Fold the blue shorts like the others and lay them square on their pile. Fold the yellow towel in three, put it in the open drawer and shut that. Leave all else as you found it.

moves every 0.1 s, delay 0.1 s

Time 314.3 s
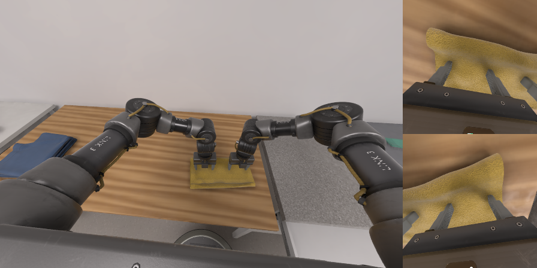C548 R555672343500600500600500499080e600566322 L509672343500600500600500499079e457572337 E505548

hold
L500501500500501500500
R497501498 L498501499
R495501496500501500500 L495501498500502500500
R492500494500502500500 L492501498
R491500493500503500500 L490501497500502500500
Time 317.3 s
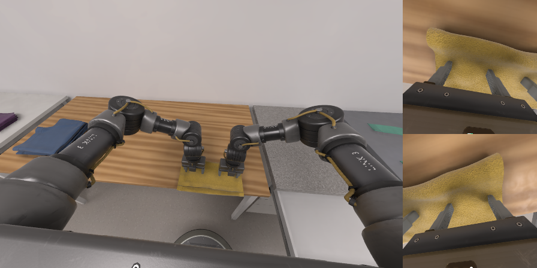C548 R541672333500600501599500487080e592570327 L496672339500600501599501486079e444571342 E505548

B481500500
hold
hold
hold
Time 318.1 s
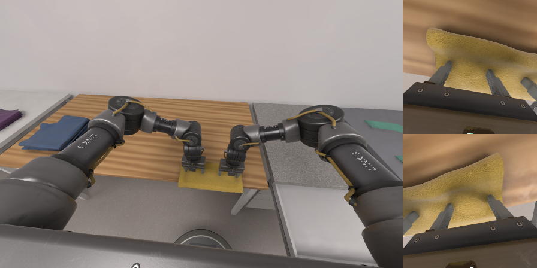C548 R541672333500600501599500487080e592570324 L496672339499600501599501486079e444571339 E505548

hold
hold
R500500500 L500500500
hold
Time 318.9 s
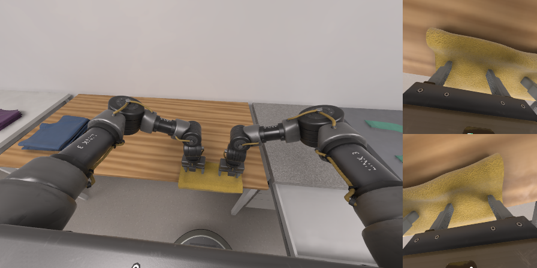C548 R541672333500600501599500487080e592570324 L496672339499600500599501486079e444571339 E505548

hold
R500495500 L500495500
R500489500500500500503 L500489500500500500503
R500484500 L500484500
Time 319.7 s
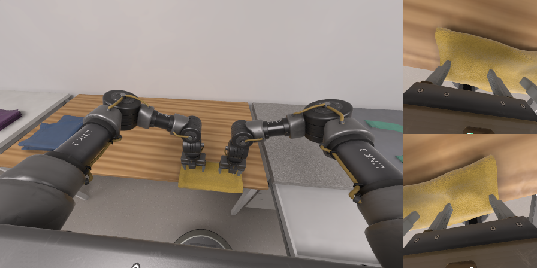C548 R541664333500600501599500484085e593565324 L495664339500600501599501489087e443567339 E505548

R505485499506514501504 L494485499505485498500
R505489499506515501500 L494489499506483498500
R506492499506515501500 L494492499506484498500
R506496499505514500500 L495496499505485498500
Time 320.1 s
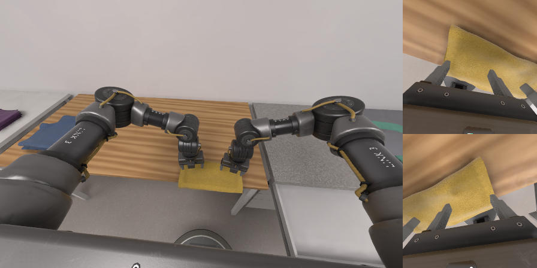C548 R543659332500600508595503467089e597562323 L493659339501600509600498508087e439564340 E505548

R505498499505512500500 L496498500504487498503
R502499499503507500500 L497499500503492499500
hold
R500500500
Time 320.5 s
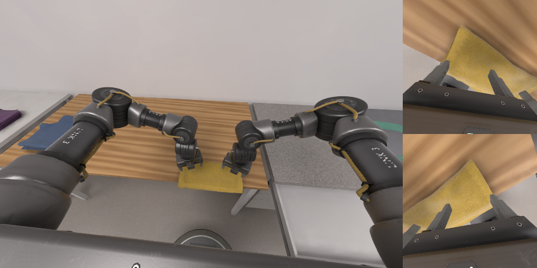C548 R545658332501599514589505455089e598562323 L492658338502599514597495523090e437564340 E505548

hold
hold
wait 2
B496500500
B484500500
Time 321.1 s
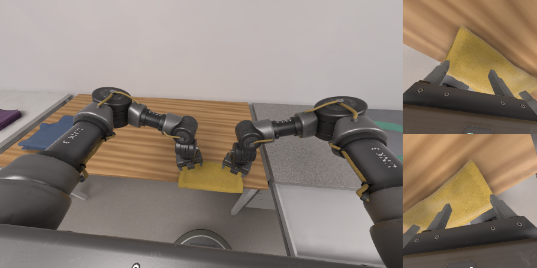C548 R545658332501599514589505455089e598562323 L492658338502599514597495523090e437564340 E505548

B469500500
B455500500
B447500500
B446500500
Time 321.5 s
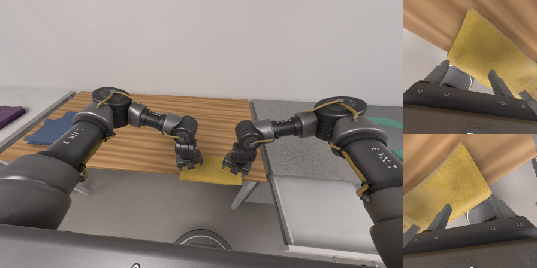C548 R545659331501599513589505455089e598562324 L492658338502599513597495523090e437564341 E505548

B452500499
B464500499
B481500500
hold
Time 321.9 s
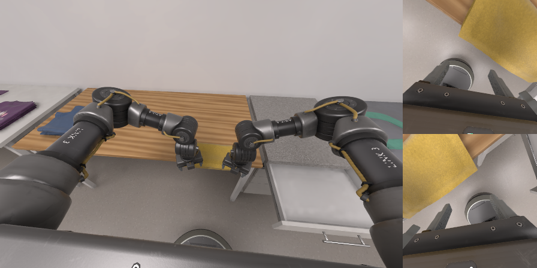C548 R545658333501599514589505455089e598563326 L492658339502599515597495522090e437564342 E505548

hold
hold
L500500499
hold
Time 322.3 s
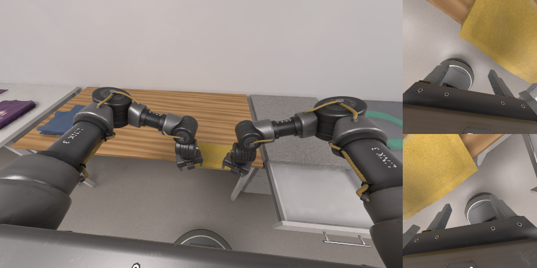C548 R545658332501599514589505455089e598562322 L492658338502599514597495523090e437564339 E505548

hold
hold
hold
hold
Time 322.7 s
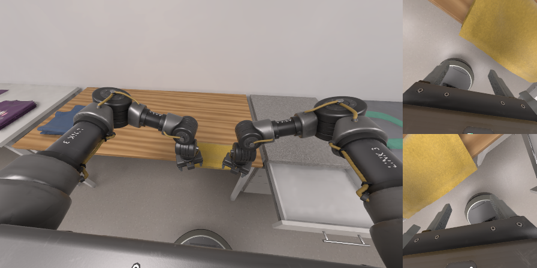C548 R545658332501599514589505455089e598562323 L492658338502599514597495523090e437564340 E505548

hold
hold
R500500499501503502500 L499500499501496498500
R500500499502507504500 L499500498502492496500
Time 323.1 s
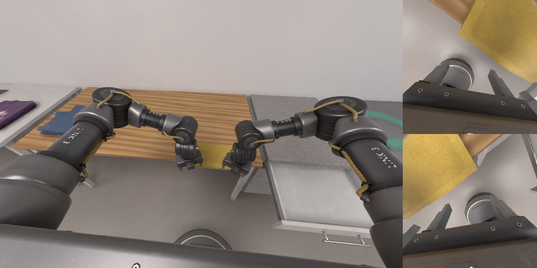C548 R545658332501599514589505455089e598562323 L492658338502599514597495523090e437564340 E505548

R500500498503510505500 L499500497502490494500
R499500497504510505500 L499500497502490494500
R499501497504510506500 L498501497503489494500
R500501497505511506500 L498501497503488493500
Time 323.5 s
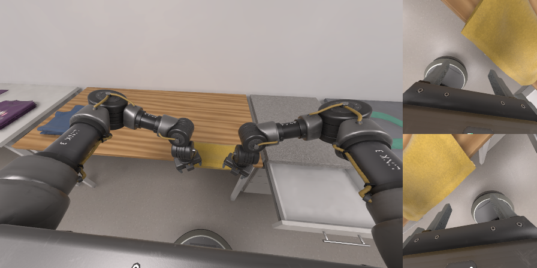C548 R544658331497598518583513445089e601564322 L491658337507598517593487535090e433566339 E505548

R501501498505511507500 L499501497504488492500
R500501498506512507500 L499501497504487491500
R500502498507512508500 L499502497505487491500
R500503497507513509503 L498503497506486490500
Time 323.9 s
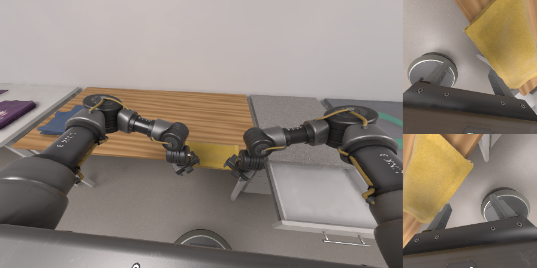C548 R545659330492596526572524435089e606567319 L491659336514596524584476549090e428569338 E505548

R500503498508513510500 L498503498507486489500
R500504499509513510500 L498504498507486488503
R499504500511513510500 L499504499508487488500
R499505500512512511500 L498505498509487487500
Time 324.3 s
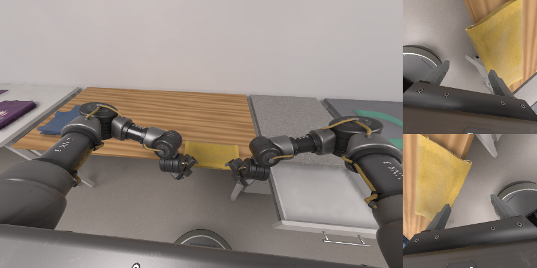C548 R544660330485591539556540427092e612573315 L490660336522591536569459560091e422575336 E505548

R499505499513511512500e528530473 L499506499510488487500e476527485
R501505500513510511500e533533466 L498506499510489487500e471526481
R503503500509507507500e524525473 L499503500508492492500e484510491
Le501491505
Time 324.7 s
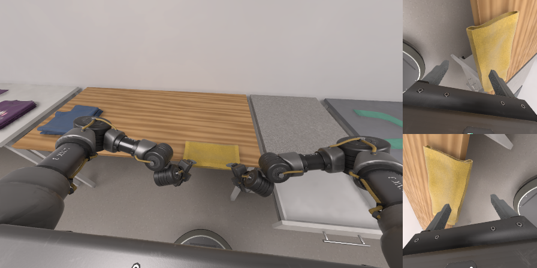C548 R544662330480581555538558428092e621584306 L490662335530581550550442564093e413584331 E505548

L501499501501500499500e516474513
R499500501500500500500 Le519469516
Le523469515
L500500499500500500500e525473513
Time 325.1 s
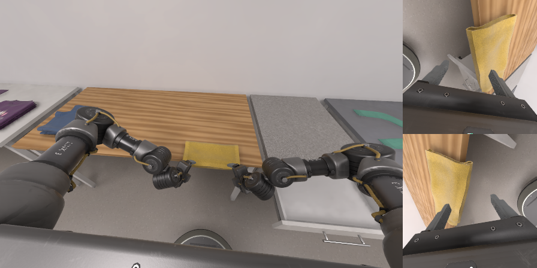C548 R545662330480580557536560429092e624587302 L490662335531579552549440563093e416578334 E505548

R497501499502500502500 L500501499502499498500e511488505
R498502499505502504500e517523473 L500502500504498496500e495503498
R498503499506503505500e520531464 L501504499504497495500
R499502500506503505500e516532464 L502503498505497494500
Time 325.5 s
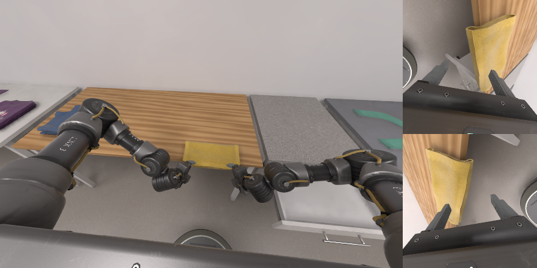C548 R544663330479577560533564430092e626590299 L490663335532577555545436562093e421572336 E505548

R503501502506503504500 L499501501505496495500e494513495
R505501502505503502500 L496500503504497497500e482522489
Le469530482
R500499502 Le466534477
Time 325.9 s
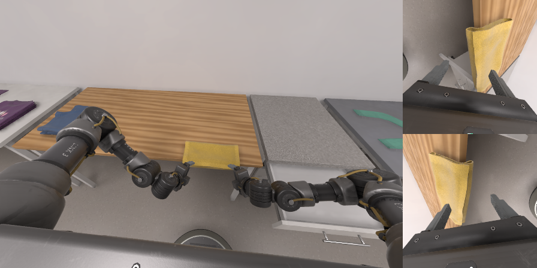C548 R545664330478572566528569433092e630600288 L489664335534572561539431561093e416579334 E505548

R499499501 L501499501e466535473
Le471535471
Le475535470
Le478534468
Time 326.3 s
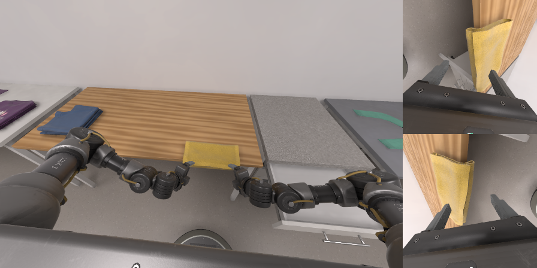C548 R545664330478572566528570434092e630601288 L489664335534572561539431560093e404592324 E505548

Le481534467
Le485533466
Le488533465
Le491532464
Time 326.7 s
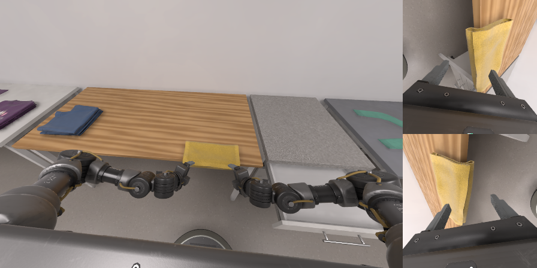C548 R545664330478572566528570434092e630601288 L489664335534572561539431560093e396605312 E505548

Le494532463
Le497531462
Le501530461
Le504529460
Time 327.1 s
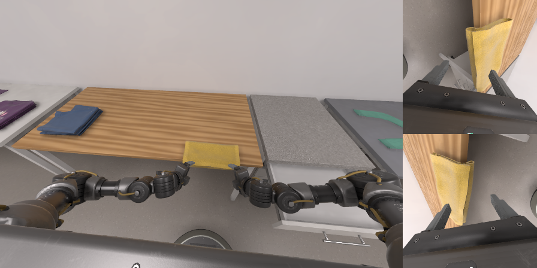C548 R545663330478572566528570434092e630601288 L489664335534572561539431560093e394617297 E505548

Le507529459
Le511528459
Le515528458
L500499501e518526457
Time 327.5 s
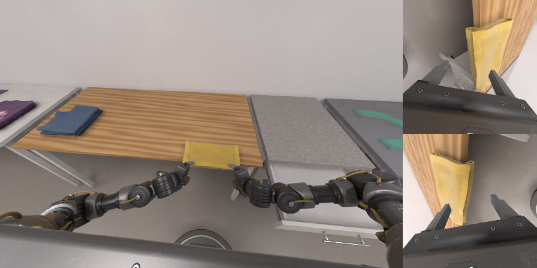C548 R545664330478572566528570434092e630601288 L489664335534572561539431560093e396629282 E505548

R500500500500500500503 Le522525456
R497501500502500502500e499511492 L500500501503499498500e518518463
R498503501506501504500e496525481 L500503502506498495500
R500504501509503506500 L499504502509496493503
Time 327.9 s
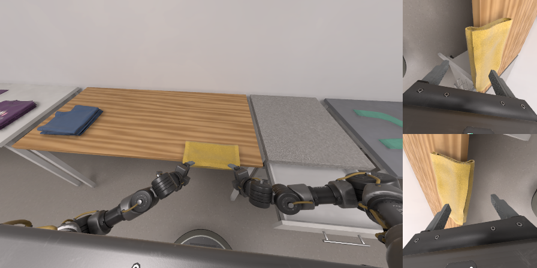C548 R544664330477570567527571435095e630602287 L490664336535570562538429559093e403638266 E505548

R503505502512504506500 L498504503511496492500
R502506503514504507500 L498506502512496491500
R502507503516503507500 L499507503514497490500
R501507504517503507500 L500508503515498490500
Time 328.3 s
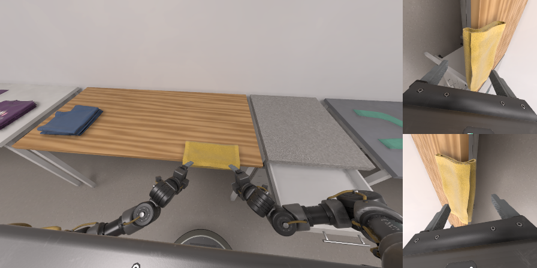C548 R544666331474557578518582446095e627614278 L489666337539557573527418550096e403639258 E505548

R501508504517502507503 L500508503515498491500
R501510504516501506500 L500509503514499492500
R501510503515501505500 L500509503514499492500
R500510503514501504500 L501510503513500493503
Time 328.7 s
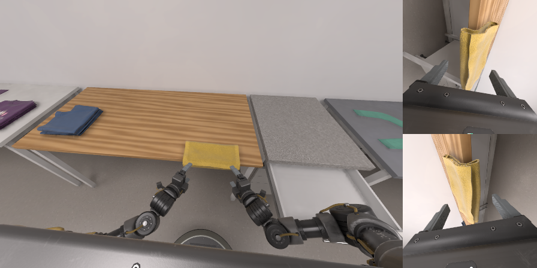C548 R545669333472537589509593464098e623622270 L489669338543537582515407533096e403640251 E505548

R500509502514500504500 L500509502513500494500
R500508502513500504500e488515483 L500508502512501495500
R501508502512499503500e489514483 L501508502511501495500
R501508502511500502500e488514483 L501507503510501495500
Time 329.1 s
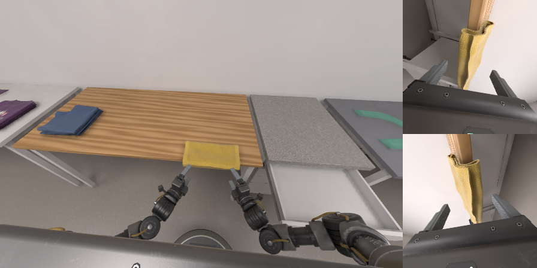C548 R545673333471519594504598482098e617628265 L489673339546519587508402517099e406641248 E505548

R501507503510499502500e487513486 L501507502510500496500
R500507503509500502500e486512487 L500507502509500497500
R500505502507500502500e489509491 L501506501507500498500
R500503500 L500503501
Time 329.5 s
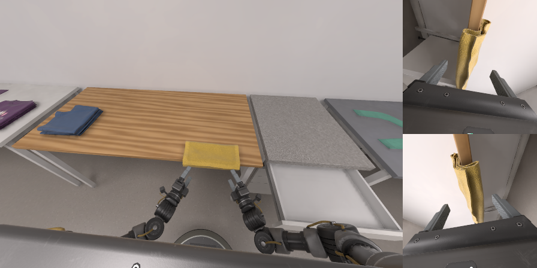C548 R545675335470506595502600495098e613633259 L489675340547506588503400505099e410643248 E505548

hold
hold
hold
R500501504 L500501504500501499497
R501503508500499500496 L501503508500501499495
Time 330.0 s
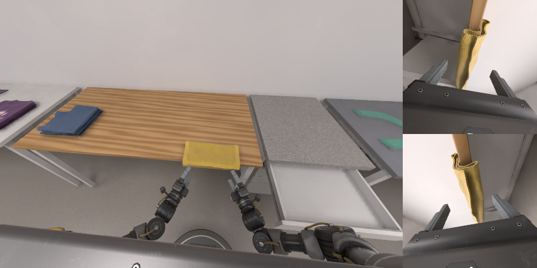C548 R545676335470503595501600497098e611634258 L489676340547503588502400503099e411643248 E505548

R501504512 L501504512
R502505514500500500492 L502505514499500500496
R502504516 L501504517
R502503519 L502503519
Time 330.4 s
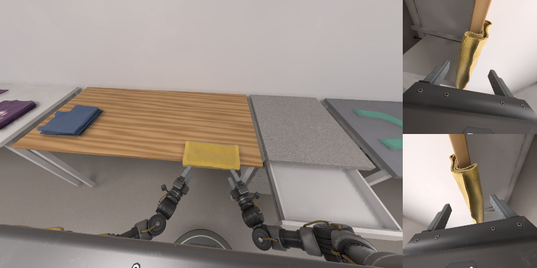C548 R546677338469503595501600497090e610634260 L490677344547503588501400503090e412643251 E505548

R502502521 L502502522
R502501523 L503501523
R503500523 L502500523
R502500522 L502500521
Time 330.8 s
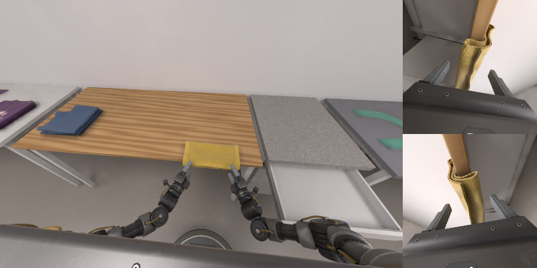C548 R547678346470503595501600497090e608634263 L491678352547503588501400503090e415644257 E505548

R502500519 L501500519
R502499517 L502500517
R502500514 L502500514
R501500511 L502500511
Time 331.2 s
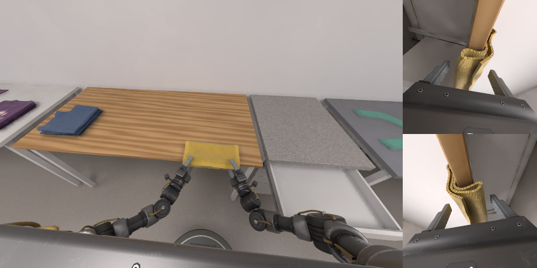C548 R547678354470503595501600497090e607633267 L492678359547504588501400503090e418643262 E505548

R501500506 L501500506
hold
R500500500 L499500500
hold
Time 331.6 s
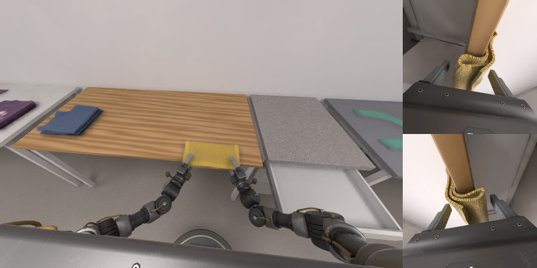C548 R548678357469503595501600497090e606633268 L492678362547504588501400504090e419643264 E505548

L500500500
R500499501
R500498501500499500500 L501498501
R500497502 L500497501501500500500
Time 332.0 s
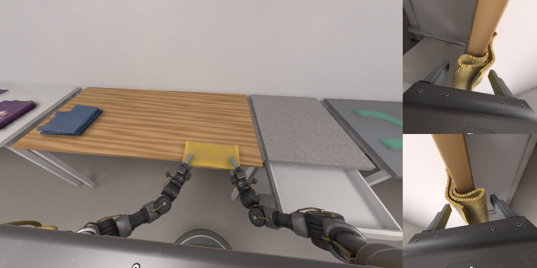C548 R548678357469503595501600497090e606633268 L492678362547504588501400504090e419643264 E505548

R500497502e503496505 L500496502
R500496501e502496505 L500497501
R500496500 L500496501500500501500
R500495500 L500495500
